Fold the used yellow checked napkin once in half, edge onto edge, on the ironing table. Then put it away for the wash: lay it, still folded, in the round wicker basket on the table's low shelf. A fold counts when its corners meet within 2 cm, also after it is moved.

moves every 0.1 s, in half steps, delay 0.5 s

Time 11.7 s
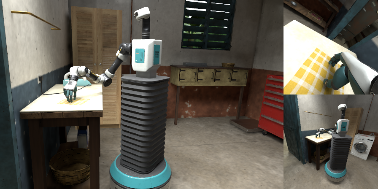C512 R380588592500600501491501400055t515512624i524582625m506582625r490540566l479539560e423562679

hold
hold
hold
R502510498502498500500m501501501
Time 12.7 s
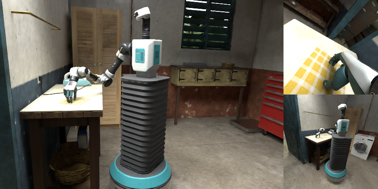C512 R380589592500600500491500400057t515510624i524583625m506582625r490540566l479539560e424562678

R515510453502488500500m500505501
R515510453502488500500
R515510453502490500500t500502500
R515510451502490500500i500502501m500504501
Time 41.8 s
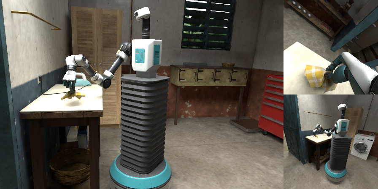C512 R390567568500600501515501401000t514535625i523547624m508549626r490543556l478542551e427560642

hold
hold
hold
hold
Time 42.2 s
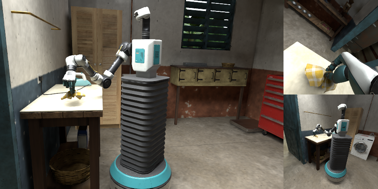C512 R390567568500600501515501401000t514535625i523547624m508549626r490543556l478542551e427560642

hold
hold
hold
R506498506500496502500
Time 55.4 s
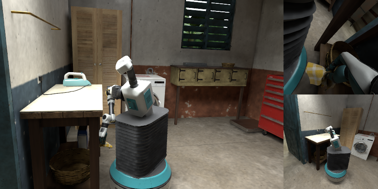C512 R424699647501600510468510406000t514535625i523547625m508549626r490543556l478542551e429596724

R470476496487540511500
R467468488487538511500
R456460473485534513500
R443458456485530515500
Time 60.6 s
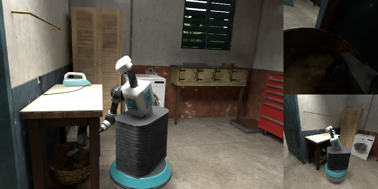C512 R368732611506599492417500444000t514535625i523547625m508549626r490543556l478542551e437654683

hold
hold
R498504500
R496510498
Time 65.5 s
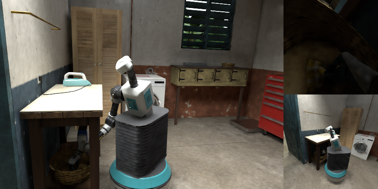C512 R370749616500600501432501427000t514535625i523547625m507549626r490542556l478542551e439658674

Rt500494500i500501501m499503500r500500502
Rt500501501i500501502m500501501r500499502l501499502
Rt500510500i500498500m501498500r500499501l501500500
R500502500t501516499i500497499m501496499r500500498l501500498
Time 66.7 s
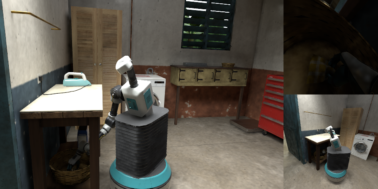C512 R370750615500600501432501427028t516530622i524574625m506573624r490540562l479539556e439658674

Rm500499500r500500502l500500502
Rr500499503l500499502
Rl500499502
Rr500500502l500499502
hold
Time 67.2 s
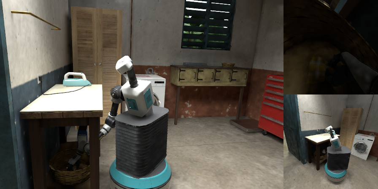C512 R370750615500600501432500427027t516530624i524572625m506572625r490541560l479540555e439658674

Rr500500501
Rt500497500l501500501
R504504502t499493501i500502501m500503501r500500501
R506504504t499486501i500507500m500508500r499500502l500500501
R508504503t500483501i500510500m500511500l500500501
R508504501t500485500i500509500m500510500l500500501
R510504501t501487500i500506500m500505500r500500501
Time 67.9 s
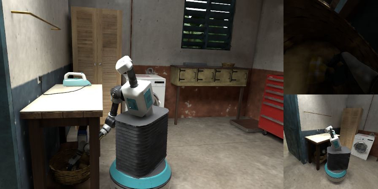C512 R370750615500600501432501427027t516530624i524572625m506571625r491540564l478539558e439658674

R510504501t501490500i500502500
R510504501t500496500
Rt500502500
R506504502t500503500
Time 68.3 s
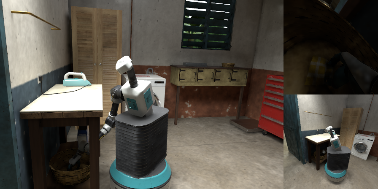C512 R370750615500600501432501427048t515518624i523580625m506580625r490540565l479539559e439658674

Rt500507500i500497500m500497500r500500499
Rt500510500i500495500m500495500r500500497l501500497
Rt500511499i500493499m500494499
Rt500507500i500494500m500495500r500500497
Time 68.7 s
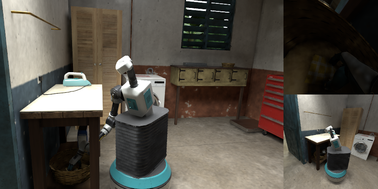C512 R372750615500600501432500427061t515507624i523583625m506583625r490540566l479539559e440658675

Ri500495500m500496500r500500497l501500498
Rl500500498
Ri500497500m500497500r500501498l500501498
Ri500497500l500501500
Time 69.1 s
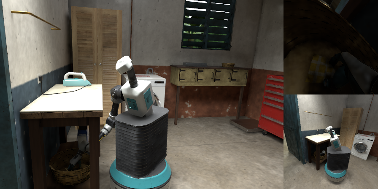C512 R372750615500600500432500427050t515516624i523581625m506580625r490540564l479539558e440658675

R500500500500500500500r500501501
R502496502m500499500r500500502l500500502
R502490502i500498500
R502478502r500500502l500499502
R500464500m500499501
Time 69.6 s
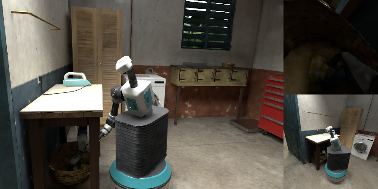C512 R372750615500600500432500427039t515521624i523575625m506574625r490541560l479540555e440658675

R500448502500502500500t500493500i500507500m500506501r500499503l501499503
R500438502500506500500t500490500i500511500m500510500r500500502l500500502
R502432502500510500500r500500502l500500502
R502434500500514500500
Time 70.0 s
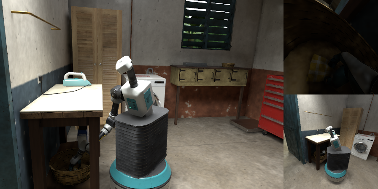C512 R372749616500600500432500427037t515521624i523573625m506573625r490541562l478540556e441658676

R502436500500514500500
R502444502500514500500
R502458502500510500500
R502474500
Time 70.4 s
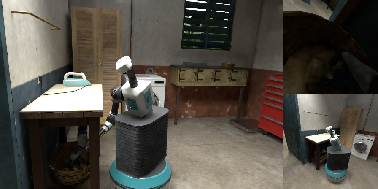C512 R372738616500600500430500429052t515514625i523580625m506580625r490540565l479539559e440655682

R502488500500502500500
hold
hold
R502500502t500499500
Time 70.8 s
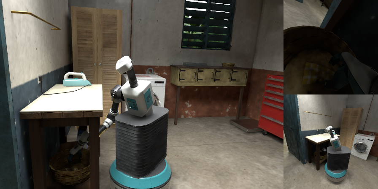C512 R372725616500600500423500436057t515511624i523583625m506583625r490541566l478539560e440651690

R508494507498500500500t500487500i500512500m500512500
R517486517498500502500t500478499i500523499m500523500
R534472530496502504500t500480498
R549462543496502504500
R557454550494500504500
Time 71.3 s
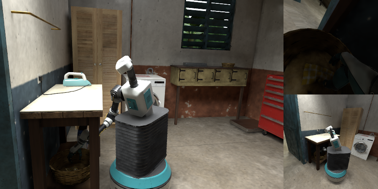C512 R373724616500600501422501437057t515511624i523583625m506583625r490541566l478539560e439650691

R559452550m500501500
R559454546496500502500
R557456542498500502500
R555458541
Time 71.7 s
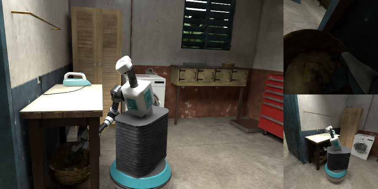C512 R376721619499600499422499437096t515491624i523604625m506603625r490541566l478539560e440647696

R552460537500498502500
R552464535
R550466533500498502500
R550466531500498502500
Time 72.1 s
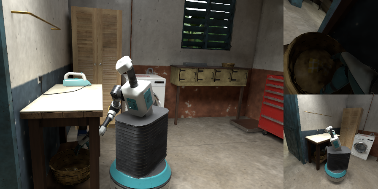C512 R387711628497600496422495438096t515488623i523606624m506606625r490541566l478539560e442633711

R550466531500496502500
R548468529498498502500
R544472525498498502500
R533478520
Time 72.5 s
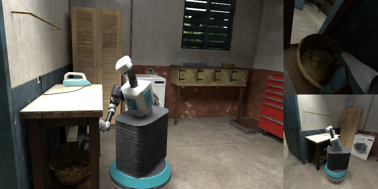C512 R397703636495600496423494437096t515488623i523606624m506606625r490541566l478539560e440618720

R523486513500498502500
R510494505
hold
hold
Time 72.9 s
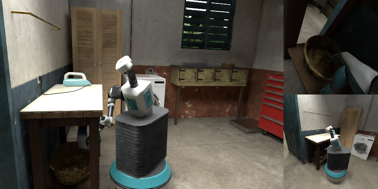C512 R407696642494600496424492436096t515488623i523606624m506606625r490541566l478539560e432603724

hold
hold
hold
R500502500
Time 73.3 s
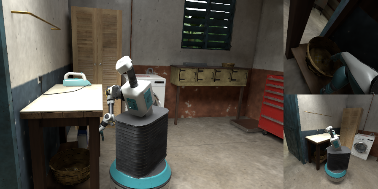C512 R411693645492600495425491435096t515488623i523606624m506606625r490541566l478539560e429596724

hold
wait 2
R502502500
hold
hold
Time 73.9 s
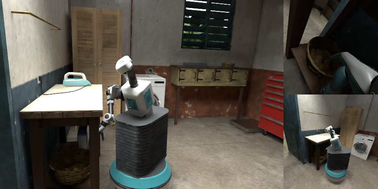C512 R411693645492600495425491435096t515488623i523606624m506606625r490541566l478539560e429596724

hold
hold
hold
hold
hold
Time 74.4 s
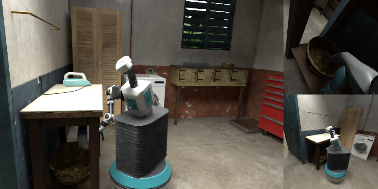C512 R411693645492600495425491435096t515488623i523606624m506606625r490541566l478539560e429596724

hold
hold
hold
hold
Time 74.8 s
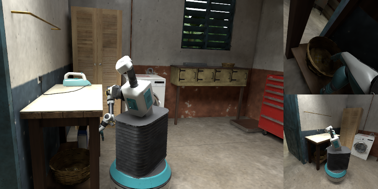C512 R411693645492600495425491435096t515488623i523606624m506606625r490541566l478539560e429596724

hold
hold
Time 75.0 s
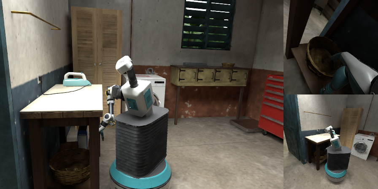C512 R411693645492600495425491435096t515488623i523606624m506606625r490541566l478539560e429596724

hold
hold
hold
hold
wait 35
done
